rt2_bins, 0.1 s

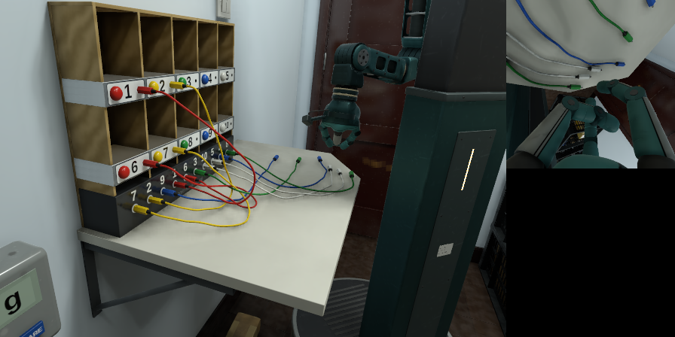R 85 174 93, 42 -27 -87, 68 -54 50, 30, tips 0 30 106, 17 10 152, -17 10 152. Base. Camera -676 713 353, 87 -34 -35, -35 -94 4

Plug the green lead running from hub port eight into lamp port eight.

0 128 118 119 124 127 104 203 128 128 128 128 128 128 128 128 128 128 128 128
